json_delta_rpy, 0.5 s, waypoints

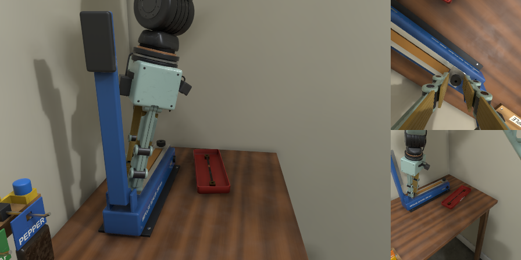R 900 -96 104, 20 10 -97, -48 88 -1, 35. Camera 692 451 400, 13 -94 -32, -99 -14 1

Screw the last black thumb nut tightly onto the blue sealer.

{"arm": {"position": {"x": 2.9, "y": -1.9, "z": -0.2}, "rotation": {"roll": 0.3, "pitch": 0.3, "yaw": 40.5}}}
